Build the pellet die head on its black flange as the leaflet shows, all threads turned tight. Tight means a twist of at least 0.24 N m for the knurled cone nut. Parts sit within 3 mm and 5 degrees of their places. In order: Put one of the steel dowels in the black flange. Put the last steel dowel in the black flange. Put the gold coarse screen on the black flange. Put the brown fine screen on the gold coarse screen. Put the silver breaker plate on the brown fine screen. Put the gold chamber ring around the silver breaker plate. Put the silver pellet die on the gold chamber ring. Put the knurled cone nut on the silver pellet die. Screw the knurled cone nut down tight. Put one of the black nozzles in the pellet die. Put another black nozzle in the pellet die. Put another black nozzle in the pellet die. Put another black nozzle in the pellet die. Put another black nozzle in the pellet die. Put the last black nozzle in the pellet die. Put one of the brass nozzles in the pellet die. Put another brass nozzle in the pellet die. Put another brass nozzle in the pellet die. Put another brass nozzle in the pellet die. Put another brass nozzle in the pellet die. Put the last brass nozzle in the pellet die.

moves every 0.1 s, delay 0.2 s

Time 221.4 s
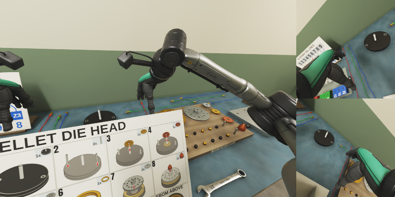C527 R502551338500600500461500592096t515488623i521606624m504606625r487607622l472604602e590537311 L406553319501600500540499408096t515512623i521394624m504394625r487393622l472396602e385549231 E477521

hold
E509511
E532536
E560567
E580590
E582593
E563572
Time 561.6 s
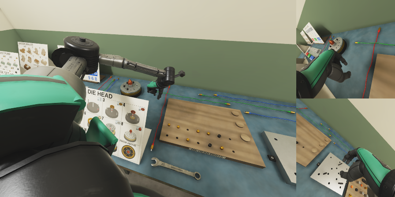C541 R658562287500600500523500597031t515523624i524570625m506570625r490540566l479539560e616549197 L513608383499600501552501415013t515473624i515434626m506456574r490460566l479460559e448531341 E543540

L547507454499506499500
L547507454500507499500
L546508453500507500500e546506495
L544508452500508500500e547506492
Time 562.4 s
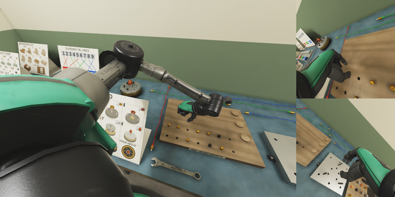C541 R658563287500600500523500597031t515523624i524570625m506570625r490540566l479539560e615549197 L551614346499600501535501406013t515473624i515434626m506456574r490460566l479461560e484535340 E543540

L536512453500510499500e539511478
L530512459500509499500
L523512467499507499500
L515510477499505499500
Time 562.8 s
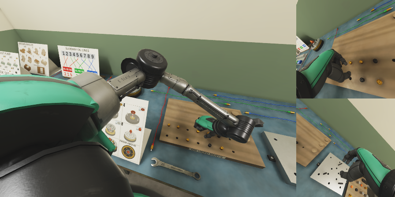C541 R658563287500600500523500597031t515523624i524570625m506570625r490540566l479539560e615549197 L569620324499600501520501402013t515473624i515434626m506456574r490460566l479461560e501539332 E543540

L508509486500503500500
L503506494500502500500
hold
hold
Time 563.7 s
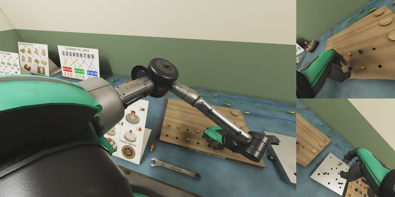C541 R658563287500600500523500597031t515523624i524570625m506570625r490540566l479539560e616549197 L575625315500600500514500401011t515472624i515435626m506456574r490460566l479461560e509544326 E543540

L499502500i500499500
L500501500t500496500
Lt499500500i500502500
Lt500497499i501507499m500500499r500500499l500499499
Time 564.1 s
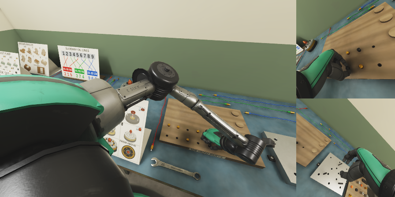C541 R658563287500600500523500597031t515523624i524570625m506570625r490540566l479539560e616549197 L575629315500600500514500401004t515467624i516440625m506456574r490460566l479461560e509546325 E543540

Lt501493498i502512497m500500497r500500497l501500497
Lt501490497i502512496l501500497
L500499500m500500497r500500497l501500497
L500494499t501489496m500500497r500500497l501500497
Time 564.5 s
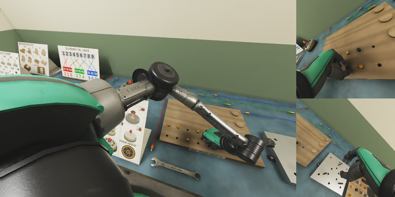C541 R658563287500600500523500597031t515523624i524570625m506570625r490540566l479539560e616549197 L575629315500600500514500401002t515466624i516441626m506456573r490460565l479461559e509546325 E543540

L499487500m500500497r500500497e500490502
L496479507501501500500m500500497r500500497l500500498
L492474516501502500500t501489497i501511496m500500497r500500497l500500498
L484474532500504500500
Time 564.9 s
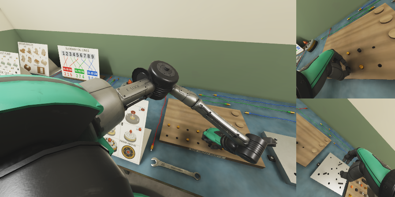C541 R658563287500600500523500597031t515523624i524570625m506570625r490540566l479539560e615549197 L575627315500600500514500401002t515465624i516441625m506456569r490460561l479461555e509545325 E543540

L476478545499506500500m500500497r500499498l500499498
L469483555500508500500e452479527
L466486558500509500500e446480524
L464489559500510501500m500499498r499499499l500499499e442485520
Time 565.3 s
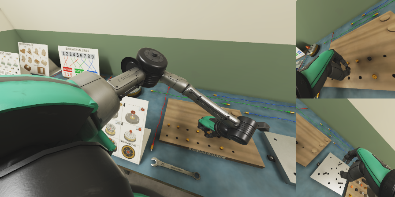C541 R658563287500600500523500597031t515523624i524570625m506570625r490540566l479539560e615549198 L569617327500600501508501400002t515466624i516442625m507456566r491460558l479461553e499538334 E543540

L462491558500509501500e440488515
L461493557500509501500e441492510
L460493557500509500500r500498499l500499499e443494504
L458496556500509500500e445498501
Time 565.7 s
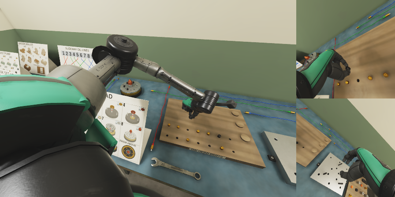C541 R658562287500600500523500597031t515523624i524570625m506570625r490540566l479539560e616549197 L555612350500600501495501400002t515465624i516442625m507455563r490459557l478459551e476531342 E543540

L458493556501509500500e447497496
L455501553500510501500e453503495
L456495555500510500500
L455498553500509500500
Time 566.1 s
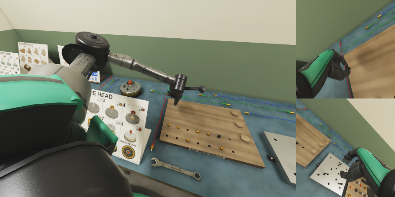C541 R658563287500600500523500597031t515523624i524570625m506570625r490540566l479539560e616549197 L538610373499600500482500402002t515465624i516442625m507455563r490457556l478458551e454530342 E543540

L454499552501509500500
L452500551501509500500
L451501551500509500500
L450501550500509500500
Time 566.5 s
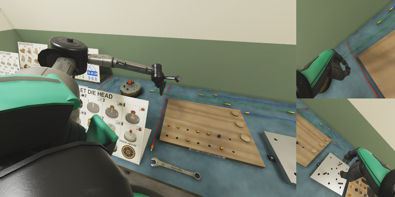C541 R658563287500600500523500597031t515523624i524570625m506570625r490540566l479539560e616549197 L521609393500600500471500404002t515465624i516442625m507455563r490457556l478458550e438531339 E543540

L449502549501510501500
L449504546501510501500
L451505543501509501500
L457506535500507500500
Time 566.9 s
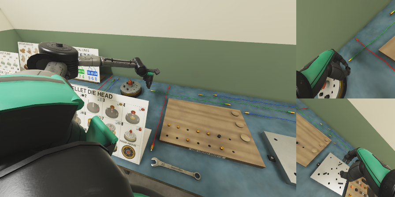C541 R658563287500600500523500597031t515523624i524570625m506570625r490540566l479539560e616549197 L499610415500600500457500410002t515465624i516442625m507455563r490457556l478458550e432534336 E543540

L465507527500506500500
L476508518
L485508511501503501500
L494505505
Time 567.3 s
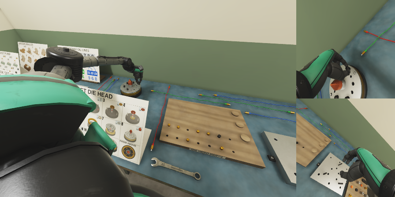C541 R658563287500600500523500597031t515523624i524570625m506570625r490540566l479539560e616549197 L481612430500600500448500415002t515465624i516442625m507455563r490457556l478458550e435538337 E543540

hold
L500500500
hold
hold
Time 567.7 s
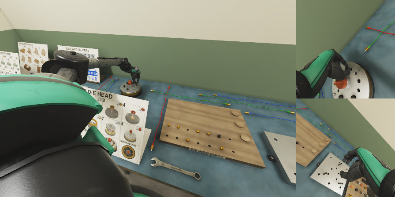C541 R658563287500600500523500597031t515523624i524570625m506570625r490540566l479539560e616549197 L477615433499600501445500416002t515465624i516442625m507455563r490457556l478458550e437540338 E543540

L500502499500500499500
L500505499499501498500
L500508499
L500508499
L500505499
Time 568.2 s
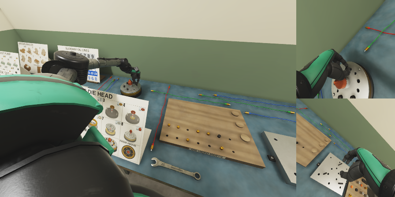C541 R658563287500600500523500597031t515523624i524570625m506570625r490540566l479539560e616549197 L477615433500600501445501416002t515465624i516442625m507455563r490457556l478458550e437541338 E543540

hold
L500500500
hold
hold
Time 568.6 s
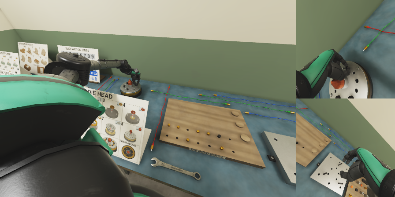C541 R658563287500600500523500597031t515523624i524570625m506570625r490540566l479539560e616549197 L477618433501600500445501417002t515465624i516442625m507455563r490457556l478458550e438542338 E543540

L500502500t501492498i501508498
L500503500t500497499i500503499
Lt500501500i500499500
L500499500
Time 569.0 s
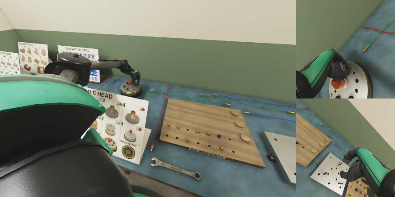C541 R658563287500600500523500597031t515523624i524570625m506570625r490540566l479539560e616549197 L477618433501600500445501417002t515465624i516441625m507455563r490457556l478458550e438542338 E543540

L500493500t500502500i500498500
L500487499t500502500i500498500
L506483496t500505500i499495500m500500502r500501501l500501501
L514484491m500499504r500501502l501503503
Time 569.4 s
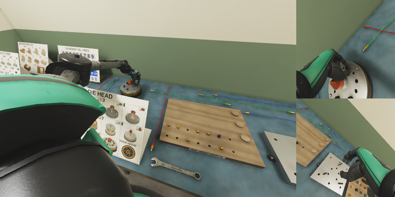C541 R658563287500600500523500597031t515523624i524570625m506570625r490540566l479539560e616549197 L477618433501600500445501417005t515467624i516439626m507455563r490457556l478458550e438542338 E543540

L527487484500501500500m500501505r500502506l500501504e494486499
L539491477i500498500m500502507r500501504l500501503
L549495469500502500500r500502504l501500505
L553497464500502500500m499501505r500502503l501501504
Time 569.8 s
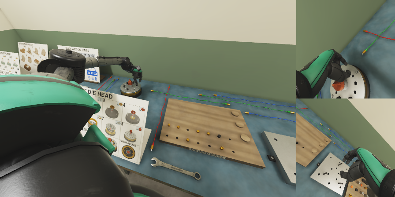C541 R658562287500600500523500597031t515523624i524570625m506570625r490540566l479539560e616549197 L482612430501600500444501417012t515472624i515435626m507455566r490459559l478460553e435538337 E543540

L554499462500502500500r500501503l501500504
L554499461500502499500m500500502r500500502l500500502
L553501460e513493505
L552501459500502500500r500499501e519493507
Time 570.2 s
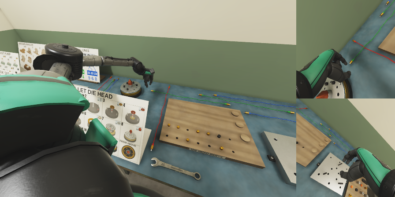C541 R658563287500600500523500597031t515523624i524570625m506570625r490540566l479539560e616549197 L500611418500600501443501418012t515472624i515433626m506457572r490461563l479461558e435535337 E543540

L551502458r500499501e520494506
L550503457499502500500r500499501e524498507
L549503456r500500501e525497506
L548504456500502500500
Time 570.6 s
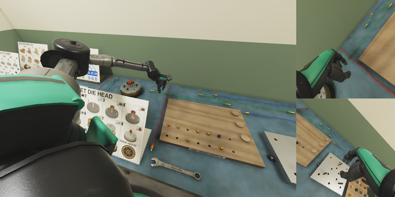C541 R658563287500600500523500597031t515523624i524570625m506570625r490540566l479539560e616549197 L525611400500600501440501420012t515472624i515433626m507457574r490460565l479461559e442532340 E543540

L548503455500502500500
L547504454
L546505453500502500500e537502503
L545505453e540500500
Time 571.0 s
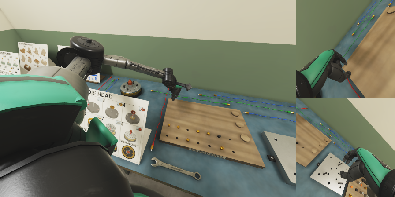C541 R658563287500600500523500597031t515523624i524570625m506570625r490540566l479539560e616549197 L545613382500600501438501421012t515472624i515433626m507457574r490460566l479461559e453532342 E543540

L544506452500502500500e543501498
L544503452500502499500
L541511449
L542507450500502500500e544508490
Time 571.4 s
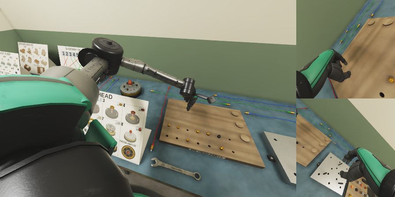C541 R658562287501600500523499597031t515523624i524570625m506570625r490540566l479539560e615549197 L564615363500600501437501423012t515472624i515433626m507457574r490460566l479461559e469533343 E543540

L539508451500502500500e544507487
L536509453500502500500e540509485
L530509458e536510484
L523510466500501500500e527509486
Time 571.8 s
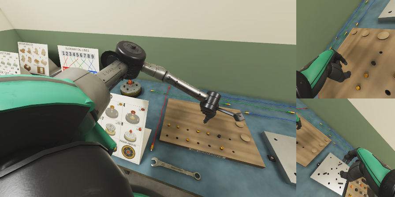C541 R658563287500600500523500597031t515523624i524570625m506570625r490540566l479539560e616549197 L581618343499600501434500424012t515472624i515433626m507457574r490460566l479461559e487536339 E543540

L514510477e520508489
L508508486
L504505494
hold
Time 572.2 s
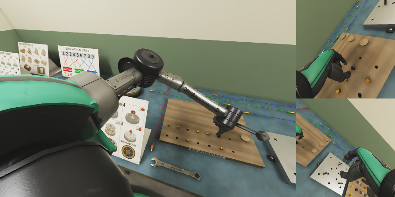C541 R658563287500600500523500597031t515523624i524570625m506570625r490540566l479539560e615549198 L591623329499600501433500425012t515472624i515433626m507457574r490460566l479461559e499540333 E543540

hold
hold
L499507501500501499500t500495500i500506500
L499514501
L499514501i500506500
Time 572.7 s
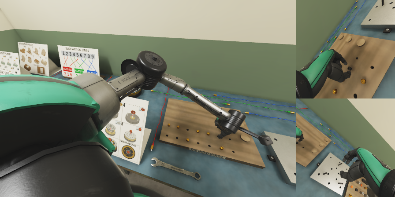C541 R658563287500600500523500597031t515523624i524570625m506570625r490540566l479539560e616549197 L592624327499600501433500425012t515472624i515433626m507457574r490460566l479461559e501541332 E543540

L500507501t500496500i501506500
Lt500496500i500501500
Lt500496500
L499500499t501498499i501505498
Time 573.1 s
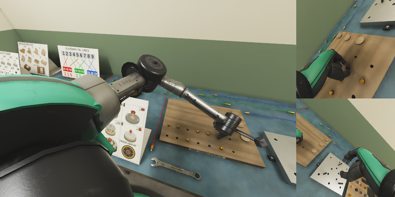C541 R658563287500600500523500597031t515523624i524570625m506570625r490540566l479539560e616549197 L592628328500600501433501426004t515467624i515440626m507457574r490460566l479461559e501543332 E543540

Lt501495498i502511497m500500498r500500498l500500499
Lt501491497i502515496m500500497r500500497l501500497
Lt501490497m500500497
L499499499m500500497r500500497l501499497
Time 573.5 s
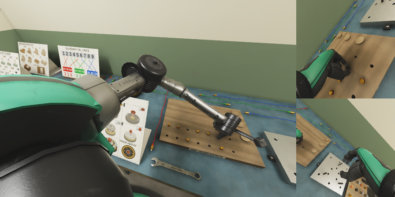C541 R658563287500600500523500597031t515523624i524570625m506570625r490540566l479539560e616549197 L592628328500600501433501426002t515466624i516441626m507457573r490460566l479461559e501544332 E543540

L499494499m500500497r500500497
L498488501m500500497r500500497l500500498
L494482507m500500497r500500497l500500498
L486479517499501500500e481484512
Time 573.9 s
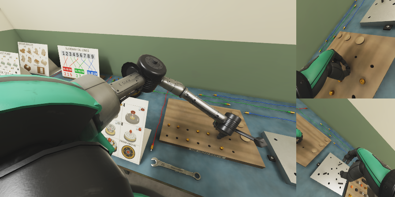C541 R658563287500600500523500597031t515523624i524570625m506570625r490540566l479539560e615549197 L592628328500600501433501426001t515466624i516442626m507456569r490460562l479460555e500543332 E543540

L476481530499503499500m500500497r500499497l500499498e468483517
L466485541500504500500e457485519
L459488548500504500500e450488518
L455490549500504500500i502511496m500499498r499499499l500499499e449487514
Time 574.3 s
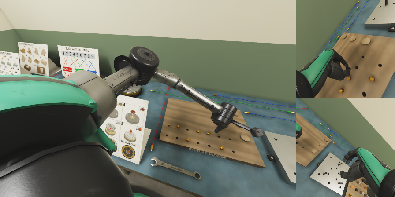C541 R658563287500600500523500597031t515523624i524570625m506570625r490540566l479539560e615549198 L587620334501600500431501427002t515466624i516442626m507456566r491460558l479460553e493538337 E543540

L453491549500505500500
L452491548500505500500
L450494547500505501500r500498499l500500499
L450493546500505500500
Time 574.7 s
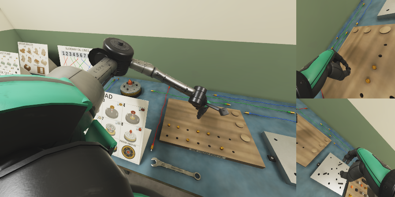C541 R658563287500600500523500597031t515523624i524570625m506570625r490540566l479539560e616548197 L571617351501600501428501431002t515466624i516442626m507456564r490459557l478459552e472533342 E543540

L450494545500505500500e455495496
L449495545500504500500e456502493
L448495544500504501500
L446495543500505501500
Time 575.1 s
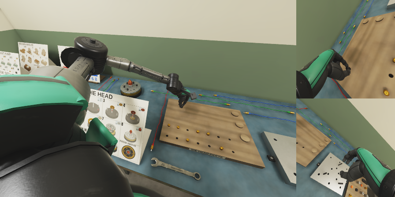C541 R658563287500600500523500597031t515523624i524570625m506570625r490540566l479539560e616549197 L548614372501600501422502437002t515466624i516442626m507455563r490457556l478458551e452532342 E543540

L446495542500505501500
L445497540500505500500
L444498539500505501500
L443498538500505501500
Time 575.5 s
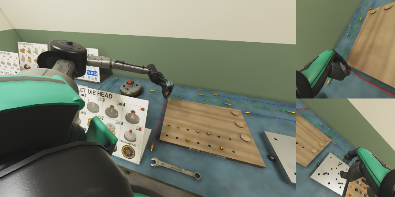C541 R658562287500600500523500597031t515523624i524570625m506570625r490540566l479539560e616548197 L527611390501600500419501442002t515466624i516442626m507455563r490457556l478458551e437533338 E543540

L442499537500505501500
L442500536500505500500e492503495
L442501533500505500500e497503498
L445501531501505500500e502504501
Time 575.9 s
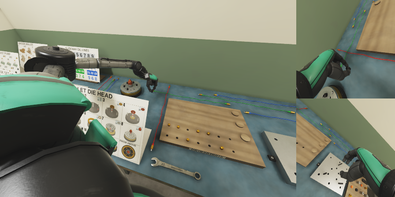C541 R658562287500600500523500597031t515523624i524570625m506570625r490540566l479539560e616548197 L503611405501600500415501447002t515466624i516442626m507455563r490457556l478458551e429536334 E543540

L452504525501504501500
L462505519500504501500
L474507512
L484507507
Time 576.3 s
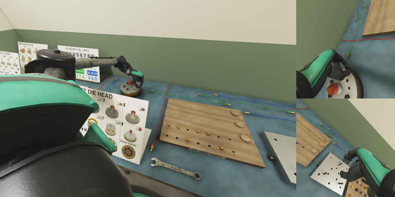C541 R658563287500600500523500597031t515523624i524570625m506570625r490540566l479539560e616549197 L481612418501600501412501453002t515466624i516442626m507455563r490457556l478458551e429538335 E543540

L492504503
hold
L500500501
hold
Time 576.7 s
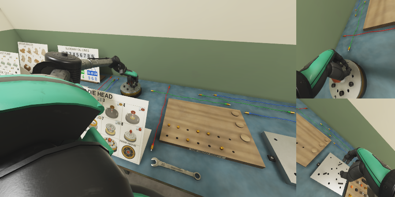C541 R658563287500600500523500597031t515523624i524570625m506570625r490540566l479539560e616549197 L473614421501600500411501455002t515466624i516442626m507455563r490457556l478458551e432541336 E543540

hold
L500502500500501500500
L500505500501501499500
L500508500
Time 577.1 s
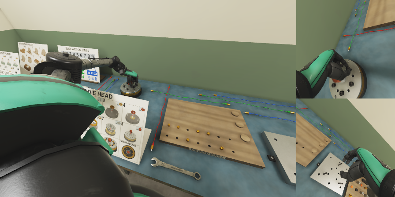C541 R658563287500600500523500597031t515523624i524570625m506570625r490540566l479539560e616549197 L473614421501600500411501455002t515466624i516442626m507455563r490457556l478458551e432541336 E543540

L499509500
L500506500
hold
hold
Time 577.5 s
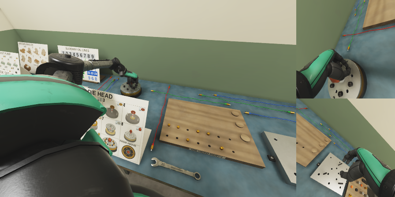C541 R658563287500600500523500597031t515523624i524570625m506570625r490540566l479539560e616549197 L473617422502600501410502456002t515466624i516442626m507455563r490457556l478458551e433542336 E543540

hold
L500501500t501494498i501506498
L500503500t501500500i500501500
Lt500501500i500499500
